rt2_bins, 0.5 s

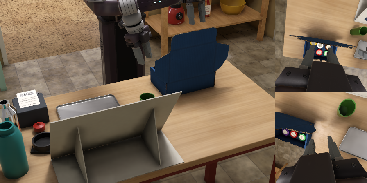R 506 -147 212, 9 24 -97, 45 -88 -18, 38. L 497 83 325, 30 0 -95, 0 -100 0, 38. Base. Camera 1811 -703 963, -78 31 -54, 38 92 -2

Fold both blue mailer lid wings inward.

0 128 128 128 127 127 128 169 139 128 127 129 127 128 169 128 128 128
